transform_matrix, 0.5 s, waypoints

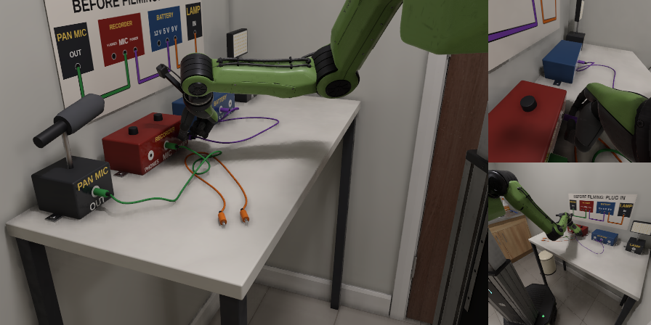R 431 -485 26, 43 -11 -90, -56 -81 -16, 0, tips 15 38 105, 19 58 108, 7 45 63, -10 43 56. Base. Camera 410 535 419, -11 -91 -41, -99 13 -2
matrix: 0.709 -0.562 0.426 0.431 -0.574 -0.811 -0.114 -0.485 0.409 -0.164 -0.898 0.026; gripper: 0.000; thumb: 0.015 0.038 0.105; index: 0.019 0.058 0.108; middle: 0.007 0.045 0.063; ring: -0.010 0.043 0.056
base: 0.000 0.000 0.000

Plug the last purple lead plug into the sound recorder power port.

matrix: 0.697 -0.570 0.435 0.440 -0.585 -0.803 -0.115 -0.488 0.414 -0.174 -0.893 0.026; thumb: 0.022 0.059 0.091; index: 0.023 0.038 0.092
